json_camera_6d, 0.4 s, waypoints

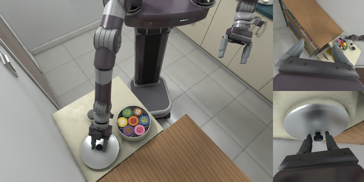R -177 268 834, -15 91 39, 98 20 -10, 45. L 417 -143 761, -24 97 3, -97 -24 -8, 94. Base. Camera 889, 1 -52 -86
{"right": {"position": [-0.177, 0.268, 0.834], "rotation": [0.167, -0.361, 0.917, 0.975, 0.198, -0.100], "gripper": 0.045}, "left": {"position": [0.417, -0.143, 0.761], "rotation": [0.072, 0.049, -0.996, -0.967, -0.241, -0.082], "gripper": 0.094}, "base": [0.000, 0.000, 0.000]}

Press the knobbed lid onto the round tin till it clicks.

{"right": {"position": [-0.177, 0.268, 0.834], "rotation": [0.167, -0.361, 0.917, 0.975, 0.198, -0.100], "gripper": 0.000}, "left": {"position": [0.417, -0.143, 0.761], "rotation": [0.072, 0.048, -0.996, -0.967, -0.241, -0.082], "gripper": 0.094}, "base": [0.000, 0.000, 0.000]}
